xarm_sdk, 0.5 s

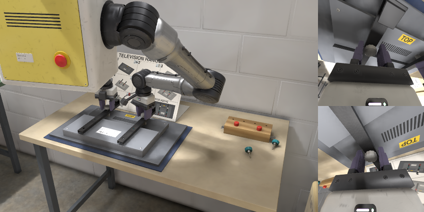R 390 -133 890, 0 0 -100, 48 88 0, 36. L 429 62 890, 0 0 -100, 0 -100 0, 36. Base. Camera -749 -486 1531, 87 22 -45, 24 -97 -1
right.set_servo_cartesian([390.2, -132.6, 889.9, 179.9, 0.0, 151.6])
right.set_gripper_position(330)
left.set_servo_cartesian([429.2, 62.0, 889.6, 179.8, 0.2, 0.0])
left.set_gripper_position(330)
base.move(0.0, 0.0, 0.0)

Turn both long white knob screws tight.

right.set_servo_cartesian([389.8, -132.7, 889.5, 180.0, 0.2, 217.9])
left.set_servo_cartesian([428.8, 61.8, 889.7, 179.8, 0.2, 66.2])
base.move(0.0, -0.2, 0.0)
